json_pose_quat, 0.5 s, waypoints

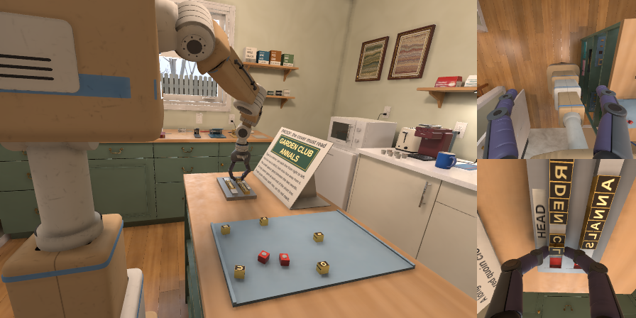R 415 -531 38, 15 0 -99, 0 100 0, 18, tips 0 -18 145, 0 17 146. L 400 89 401, 0 0 -100, 0 -100 0, 126, tips 0 75 146, 0 -74 147. Base. Camera -535 -234 416, 92 -28 -27, -28 -96 6
{"right": {"position": [0.415, -0.531, 0.038], "rotation": [0.075, 0.001, 0.997, 0.002], "gripper": 0.018, "thumb": [0.000, -0.018, 0.145], "index": [0.000, 0.017, 0.146]}, "left": {"position": [0.400, 0.089, 0.401], "rotation": [0.001, -1.000, 0.000, 0.001], "gripper": 0.126, "thumb": [0.000, 0.075, 0.146], "index": [0.000, -0.074, 0.147]}, "base": [0.000, 0.000, 0.000]}

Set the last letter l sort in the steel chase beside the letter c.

{"right": {"position": [0.412, -0.531, 0.033], "rotation": [0.080, 0.001, 0.997, 0.000], "gripper": 0.002, "thumb": [0.000, -0.006, 0.141], "index": [0.000, 0.000, 0.139]}, "left": {"rotation": [0.000, -1.000, 0.000, 0.000]}}
